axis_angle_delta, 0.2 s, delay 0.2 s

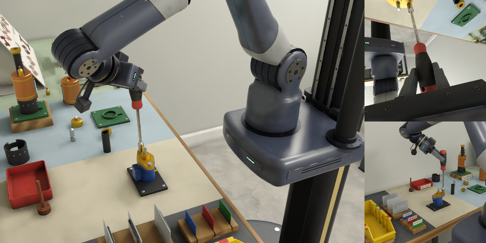R 437 -31 1120, -60 -51 -62, 66 -75 -2, 33. Base. Camera 667 758 1519, -35 -78 -52, -91 40 0

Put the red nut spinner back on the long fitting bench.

position: 0.0 0.0 0.3; rotation: -0.09 -0.15 0.99 2.7; gripper: 0.0
base: 0.0 0.0 0.0
